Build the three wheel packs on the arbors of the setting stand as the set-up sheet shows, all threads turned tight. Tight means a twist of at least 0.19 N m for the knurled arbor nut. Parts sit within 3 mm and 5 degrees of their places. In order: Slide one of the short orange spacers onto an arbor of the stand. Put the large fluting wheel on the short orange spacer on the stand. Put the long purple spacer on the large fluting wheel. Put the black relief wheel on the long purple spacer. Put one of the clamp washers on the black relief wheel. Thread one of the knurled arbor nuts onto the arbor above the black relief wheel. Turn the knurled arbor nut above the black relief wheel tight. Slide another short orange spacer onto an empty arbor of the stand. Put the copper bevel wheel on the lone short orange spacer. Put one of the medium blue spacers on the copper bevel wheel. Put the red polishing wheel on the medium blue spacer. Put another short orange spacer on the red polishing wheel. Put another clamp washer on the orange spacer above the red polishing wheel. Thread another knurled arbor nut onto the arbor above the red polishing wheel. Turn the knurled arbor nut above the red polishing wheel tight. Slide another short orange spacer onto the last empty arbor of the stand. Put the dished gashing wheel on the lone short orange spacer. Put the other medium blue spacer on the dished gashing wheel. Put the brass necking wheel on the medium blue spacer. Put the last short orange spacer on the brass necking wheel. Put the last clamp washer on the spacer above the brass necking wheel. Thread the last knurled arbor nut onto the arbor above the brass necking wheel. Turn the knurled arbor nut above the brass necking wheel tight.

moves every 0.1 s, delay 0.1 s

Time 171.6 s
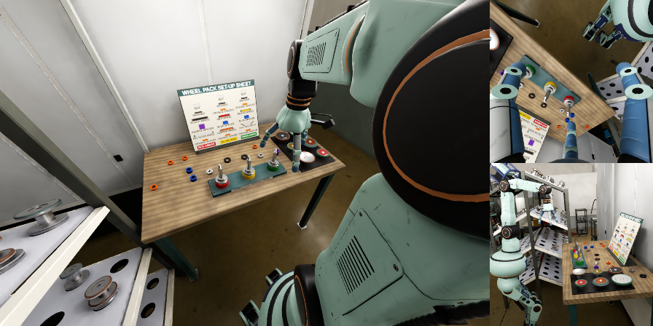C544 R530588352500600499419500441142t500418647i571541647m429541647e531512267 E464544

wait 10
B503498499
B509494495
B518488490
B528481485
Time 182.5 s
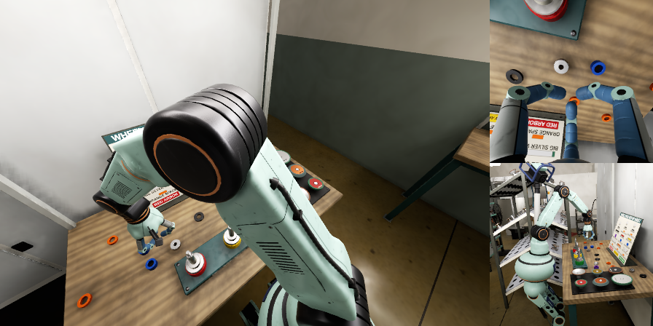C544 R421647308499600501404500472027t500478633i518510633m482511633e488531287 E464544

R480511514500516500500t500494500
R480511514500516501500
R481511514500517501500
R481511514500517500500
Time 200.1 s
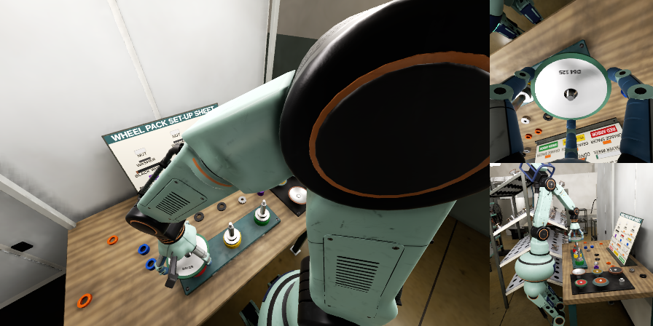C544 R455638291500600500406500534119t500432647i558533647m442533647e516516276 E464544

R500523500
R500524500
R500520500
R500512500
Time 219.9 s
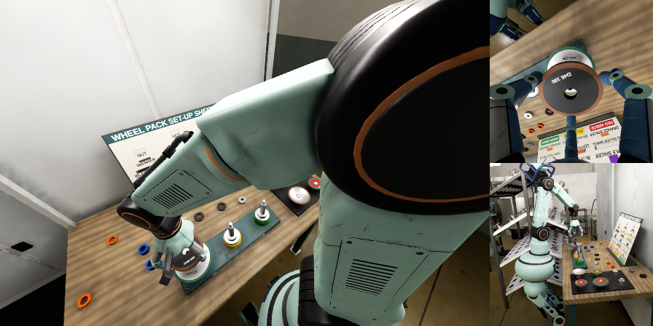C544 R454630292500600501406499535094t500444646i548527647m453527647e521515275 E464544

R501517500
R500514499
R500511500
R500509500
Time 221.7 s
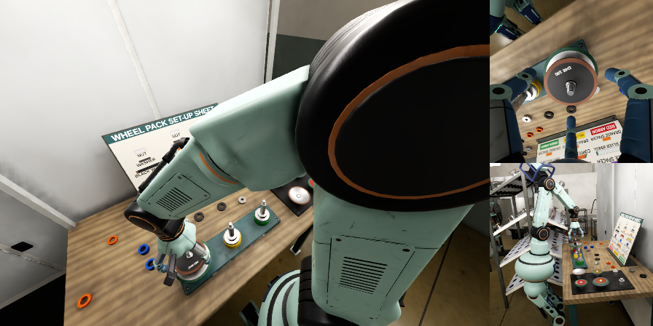C544 R455633292500600500406500535116t500433647i557532647m443532647e518515276 E464544

R500486500499500500500t500501500
R499493500
hold
R500500500
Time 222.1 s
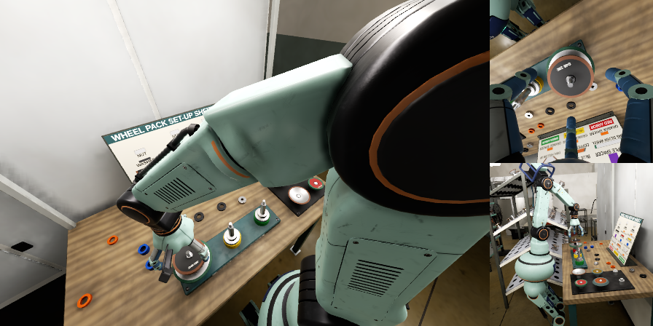C544 R454628292500600499406500535116t500434647i557533647m443533647e522514274 E464544

hold
R500500501t500506500i495498500m505497500
R499500507t500512500i490494500m510494500
R497500513i490494500m510494500
R496506520t500507500i490494500m510494500
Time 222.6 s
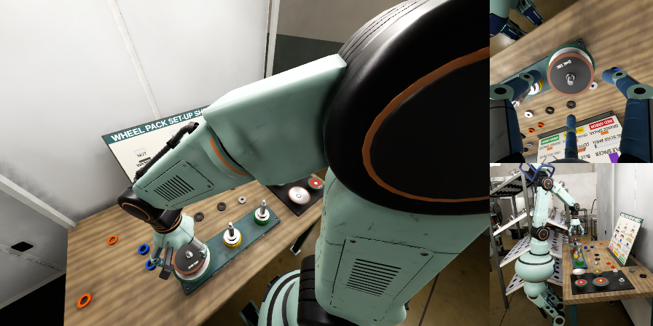C544 R454628294500600499406500535100t500443647i551529647m449529647e522514275 E464544

R495512526t500504500i490494500m510494500
R494517530t500504500i490494497m510494497
R494518531t500506500i490494493m510494493
R494518531t500507500i495497496m505497496
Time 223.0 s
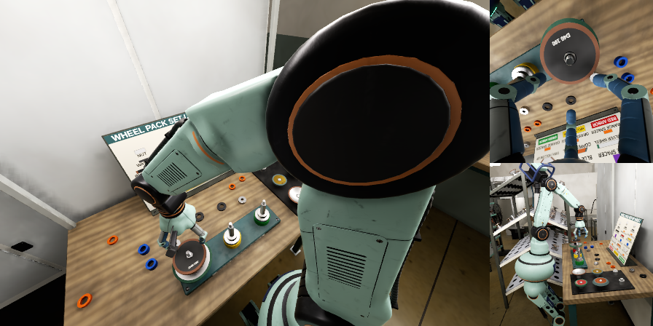C544 R452633305500600498406500535076t500449647i538522645m462522645e516516279 E464544

R495518531t500512494i497498496m503498496
R495519531t500504499i495497498m505497498
R494520531t500512499i484491493m516491493
R494520530t500503497i499500500m501500500
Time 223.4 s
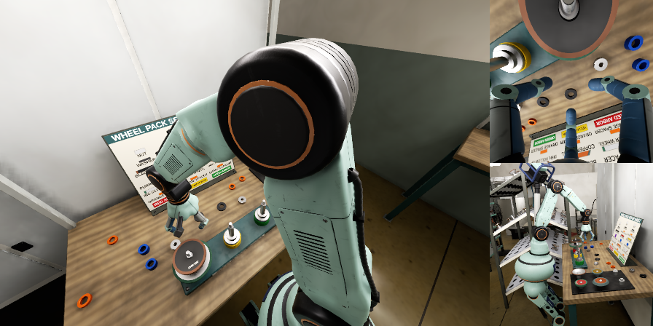C544 R449642319500600498406500535059t500459644i531517640m469517640e507521286 E464544

R494521530t500508496i495497498m506497498
R495523528t500496498i508505502m492505502
R495525525t500497498
R496528523
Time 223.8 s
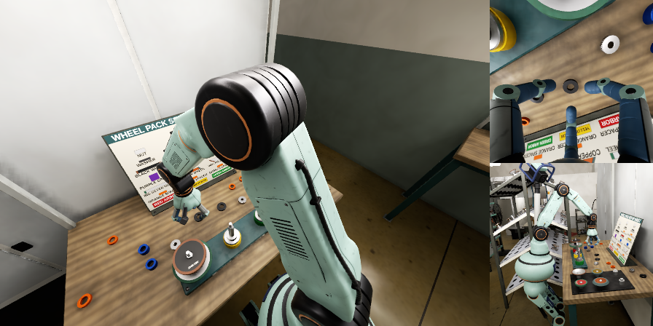C544 R447651332500600498406501535052t500464641i529516639m472516639e498528295 E464544

R496529520
R497528514
R498526508
R500520504
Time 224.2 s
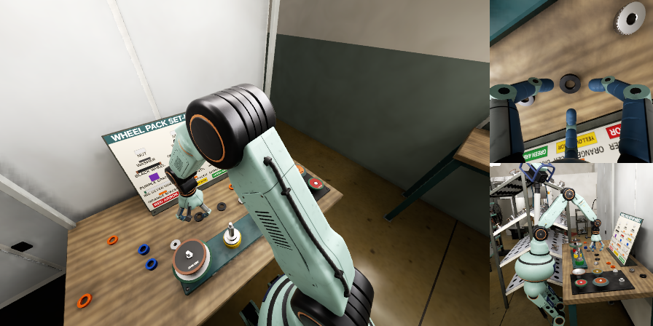C544 R445664339500600498406501534059t500462639i532519639m467519639e491536304 E464544

R500514502501500500500
R500507501
hold
hold
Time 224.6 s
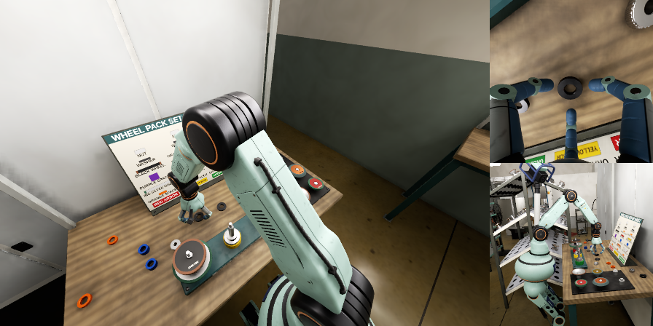C544 R445669340500600499406500534059t500462639i533519639m467519639e489540306 E464544

R501507500t500503498i496498494m504498494
R501514500501500500500t500507494
R500514500t500506494i496498495m504498495
R500511500t500502496i496498498m504498498
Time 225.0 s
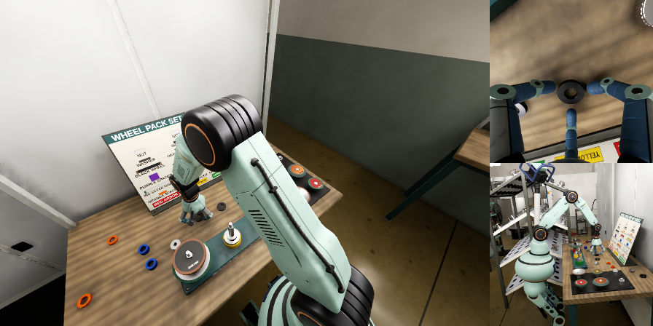C544 R445673340500600500406500535050t500467635i529517634m471517634e487541307 E464544

R500507500i496497499m504497499
R500503500t500500499
Rt500502500i495497499m505497499
Rt500503500
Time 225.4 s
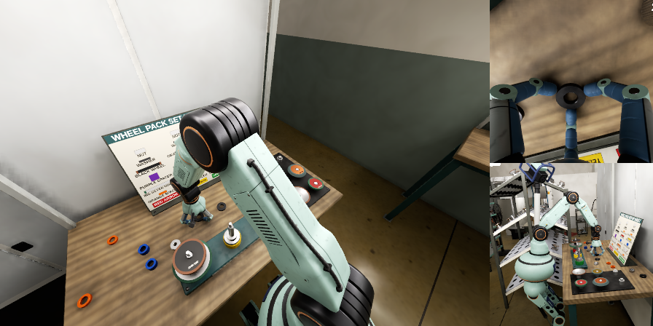C544 R445675340500600500406500534043t500468632i525514633m475514633e486543308 E464544

Rt500503500i500501500m500501500
Rt500500501i498499499m502499499
Rt500501500i495497498m505497498
Rt500503499i493496496m508496496
R500499500i493496497m507496497
R500490499
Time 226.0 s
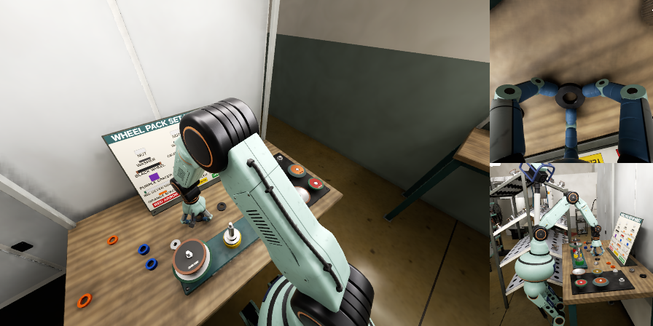C544 R445675340500600500406500534039t500470632i523513632m477513632e486543308 E464544

R501478497
R502467491
R503461484
R504459477
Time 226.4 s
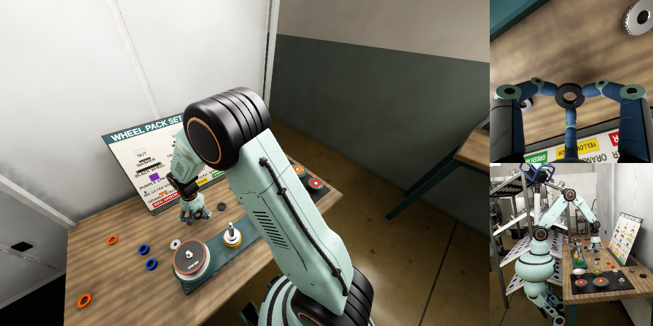C544 R446664337500600500406500535039t500470633i523513632m477513632e490537304 E464544

R506462471
R507467466
R507469463
R507471461
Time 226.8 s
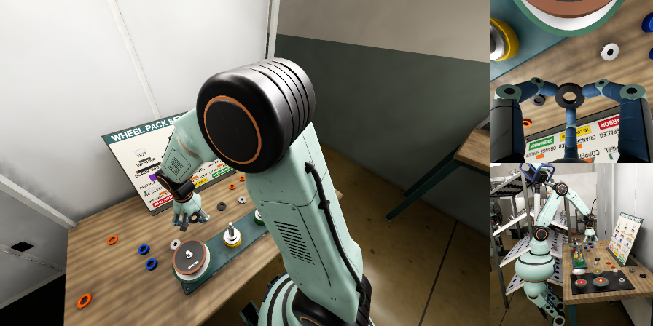C544 R449648324500600501406499535039t500470633i523513632m477513632e500526293 E464544

R507473459499500500500
R508475459
R508475459
R507478460
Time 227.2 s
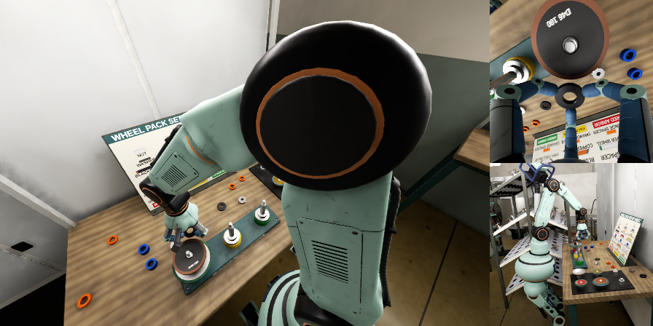C544 R452637306499600501406499535039t500470633i523513632m477513632e511518281 E464544

R506484463
R505496472
R503506483
R501506493
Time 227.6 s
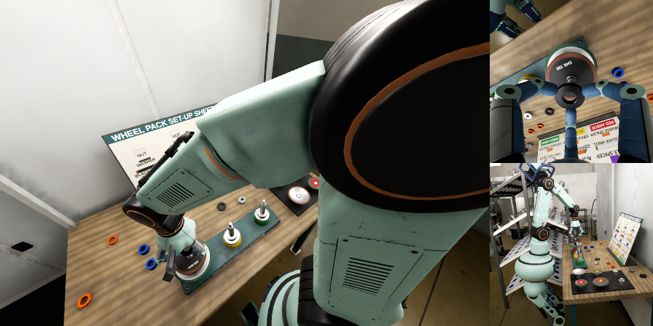C544 R455632292499600501406499535039t500470633i523513632m477513632e520515275 E464544

R500502498
hold
hold
R498507501
R497515502
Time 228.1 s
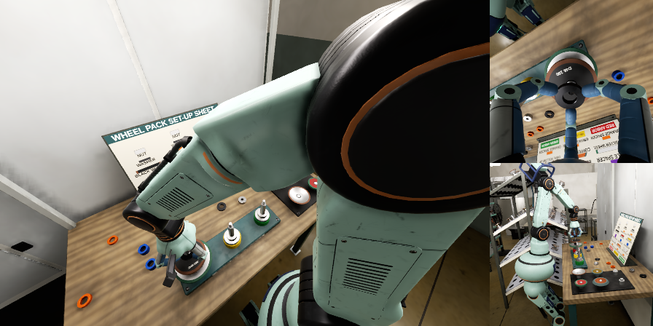C544 R455633291500600500406499535039t500470633i523513632m477513632e520515275 E464544

R498516501
R500514500
R501512500
R501509500
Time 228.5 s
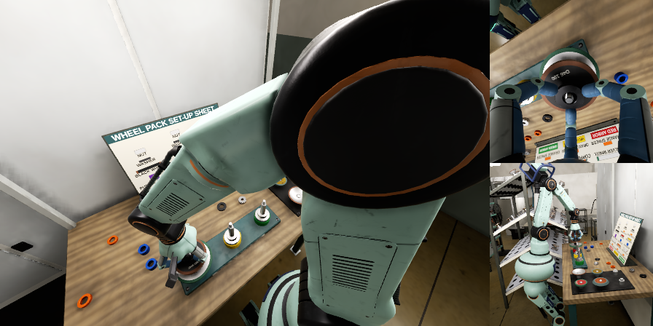C544 R454639292500600500406500535039t500470633i523513632m477513632e515516277 E464544

R500504500
hold
R500501500
hold
Rt500503499i496498499m504498499
